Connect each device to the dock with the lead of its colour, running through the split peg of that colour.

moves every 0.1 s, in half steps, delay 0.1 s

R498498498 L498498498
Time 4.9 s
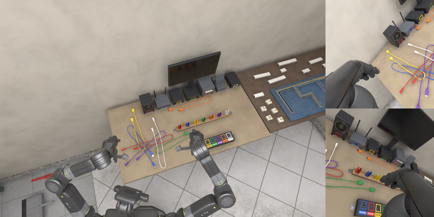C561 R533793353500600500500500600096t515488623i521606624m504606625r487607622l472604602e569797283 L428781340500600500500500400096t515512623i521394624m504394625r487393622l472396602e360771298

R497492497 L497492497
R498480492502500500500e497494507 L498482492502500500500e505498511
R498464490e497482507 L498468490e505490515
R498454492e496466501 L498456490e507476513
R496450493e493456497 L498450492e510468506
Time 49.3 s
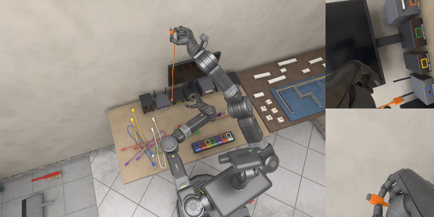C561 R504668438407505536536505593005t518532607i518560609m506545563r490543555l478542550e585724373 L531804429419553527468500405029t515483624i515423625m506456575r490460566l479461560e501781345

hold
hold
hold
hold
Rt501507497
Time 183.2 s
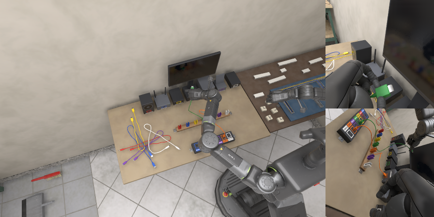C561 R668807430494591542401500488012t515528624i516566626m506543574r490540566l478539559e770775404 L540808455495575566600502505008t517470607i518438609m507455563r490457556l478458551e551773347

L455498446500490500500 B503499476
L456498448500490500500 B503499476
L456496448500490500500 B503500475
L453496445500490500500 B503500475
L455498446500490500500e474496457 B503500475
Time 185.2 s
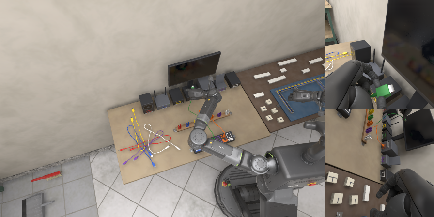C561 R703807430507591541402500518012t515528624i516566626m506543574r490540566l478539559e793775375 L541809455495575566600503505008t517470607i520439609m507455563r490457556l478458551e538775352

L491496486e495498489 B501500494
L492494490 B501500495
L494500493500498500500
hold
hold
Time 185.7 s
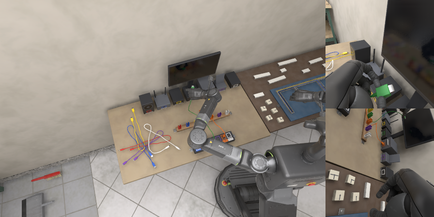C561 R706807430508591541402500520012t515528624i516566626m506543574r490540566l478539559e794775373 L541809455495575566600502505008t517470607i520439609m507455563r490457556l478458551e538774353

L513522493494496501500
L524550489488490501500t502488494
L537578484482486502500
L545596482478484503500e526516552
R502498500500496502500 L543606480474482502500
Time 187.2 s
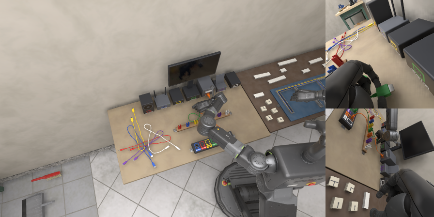C561 R706807430494592539401490506012t515528624i516566626m506543574r490540566l478539559e796778370 L554858446481596521595512529008t518470607i520439609m507455563r490457556l478458551e555788378

R500498500
L496498509502498498500
L488496529507494494500
L485496542508494492500
L483496543507494494500
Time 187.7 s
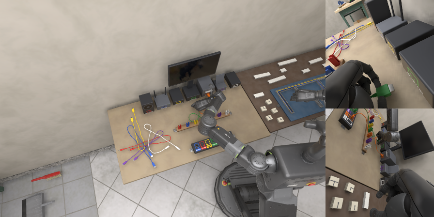C561 R706807430494592539401490507012t515528624i516566626m506543574r490540566l478539559e796778370 L552857451483596523594509532008t518470607i520439609m507455563r490457556l478458551e556788379

L488498531503496497500
L495498515t502487494
L498496502502500500500
hold
hold
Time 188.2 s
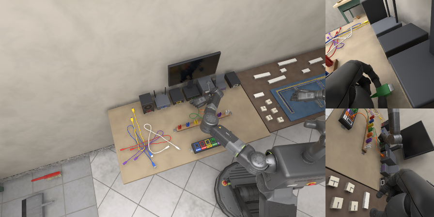C561 R706807430494592539401490506012t515528624i516566626m506543574r490540566l478539559e796778370 L551857457485596525594506534008t519470607i520439609m507455563r490457556l478458551e559790382

hold
hold
L498498500
hold
L498498498
hold
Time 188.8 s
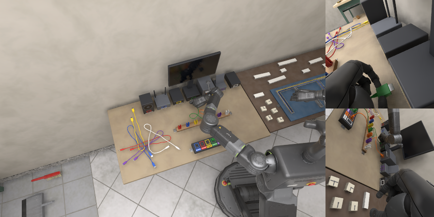C561 R706807430494592539401490506012t515528624i516566626m506543574r490540566l478539559e796778370 L550857457485596525594506534008t519470607i520439609m507455563r490457556l478458551e559790382

L500498498
hold
L499498506500504498500
L495498513497508495500
L495498513
L494498511
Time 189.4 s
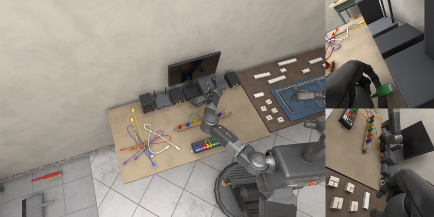C561 R706807430494592539401490506012t515528624i516566626m506543574r490540566l478539559e796778370 L549857459488596524595504531008t519470607i520439609m507455563r490457556l478458551e559790382

L498498511
L498498509
L497498507
L497498505
hold
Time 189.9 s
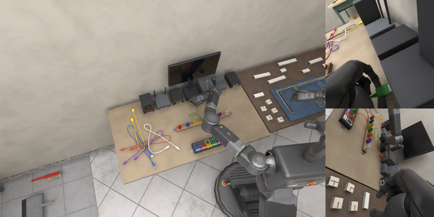C561 R706807430494592539401490506012t515528624i516566626m506543574r490540566l478539559e796778370 L549858461488596524595504531008t518470607i519439609m507455563r490457556l478458551e561790384

hold
L499496504500498498500t504485492i502516490
L499496506498496498500t504478487i503522485
L497496507498496498500t504477486
L496498509i505522485
L494498511502496500500
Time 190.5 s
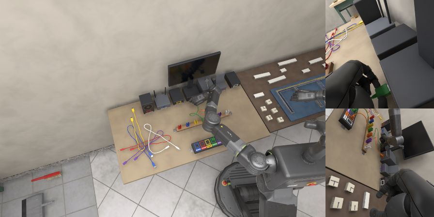C561 R706807430494592539401490507012t515528624i516566626m506543574r490540566l478539559e796778370 L549857461489597522595504532008t520470607i518439609m507455563r490457556l478458551e563790385

L494498511
hold
L495498507
hold
hold
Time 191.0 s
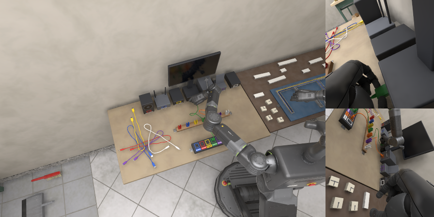C561 R706807430494592539401490506012t515528624i516566626m506543574r490540566l478539559e796778370 L549857462489597523594503534008t519470607i518439609m507455563r490457556l478458551e564791386

L500498498t503482490i504518489
L503498493t501493497i501507497
L503498493t500501500i500499500
L503494493t499502500
L503478487t499503500i500498500
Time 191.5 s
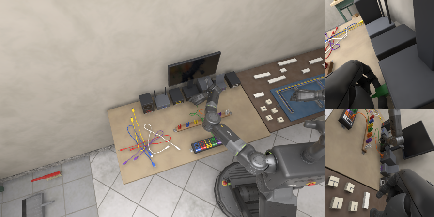C561 R706807430494592539401491507012t515528624i516566626m506543574r490540566l478539559e796778370 L549857462488597523594503534008t519470607i518438609m507455563r490457556l478458551e563791385

L505454478i500498500e479470486
L505430466504506501500t499505500i499493499m500500502r500501501l500501501e455456465
L502418454510514500500m500501506r500501502e436454442
L492420446516526500500t499502499m500502507r500502506l501502505e422460415
L486426444525534503500m500501507r500501504l501501504e420470397
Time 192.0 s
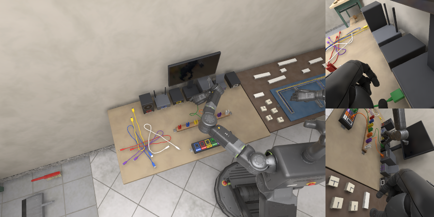C561 R706807430494592539401490506012t515528624i516566626m506543574r490540566l478539559e796778370 L550844456489596527596502529017t518476607i517432608m507456565r490458557l478459551e554783378

L483432442527538502500m500500505l501502504e426480385
L486434444527540502500r500500502l501501503
L486436448527538502500m500499502
L487440452527536502500r500500502
L491452459521530502500r500500502l500500502
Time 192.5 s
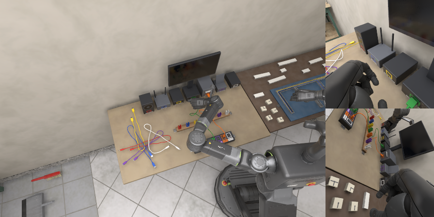C561 R706807430494592539401490506012t515528624i516566626m506543574r490540566l478539559e796778370 L547826442500586551600501496018t517476606i517430608m507457573r490459562l479461557e535778348

L494464471515520501500r500500502
L497480484508510500500r500500502
Lr500500502
hold
L500498502500500500500
